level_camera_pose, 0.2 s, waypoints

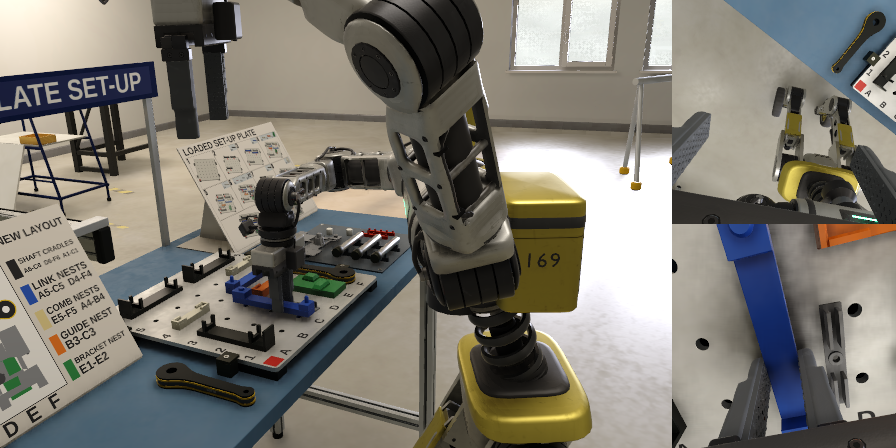R -119 495 1042, 0 100 0, 46 0 89, 23. L -143 90 649, 0 100 0, 6 0 100, 110. Base. Camera 1403, -1 31 95, 100 4 0
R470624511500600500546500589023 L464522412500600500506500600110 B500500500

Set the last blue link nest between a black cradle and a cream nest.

R468617511500600500552500585014
